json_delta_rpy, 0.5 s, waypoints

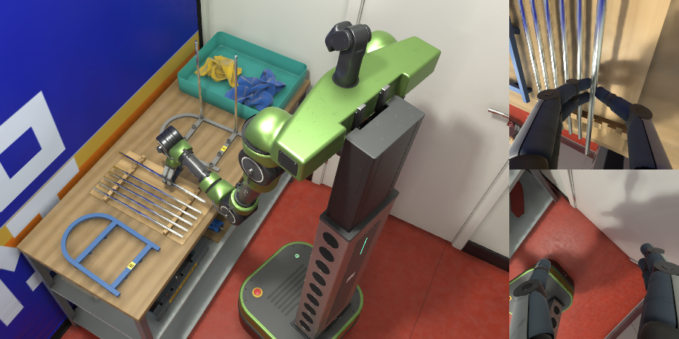R 205 -593 785, 8 -24 -97, -46 -87 18, 126, tips 0 -75 146, 12 74 147, -12 74 147. L 533 250 859, -6 38 -92, 22 -90 -38, 3, tips 0 9 143, 12 -11 146, -12 -11 146. Base. Camera -480 871 2496, 41 -44 -80, -70 -71 3

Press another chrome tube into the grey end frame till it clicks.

{"right": {"position": {"x": 0.2, "y": -0.1, "z": -0.2}}, "left": {"position": {"x": 72.0, "y": -84.7, "z": 82.9}, "rotation": {"roll": -12.4, "pitch": -28.8, "yaw": -18.5}, "grip": 0.00, "thumb": {"thumb_x": 0.0, "thumb_y": -27.1, "thumb_z": -17.6}, "index": {"index_x": 0.0, "index_y": 28.8, "index_z": -16.0}, "middle": {"middle_x": 0.0, "middle_y": 28.0, "middle_z": -15.0}}, "base": {"forward": 0.0, "left": -0.2, "turn_left": 0.0}}
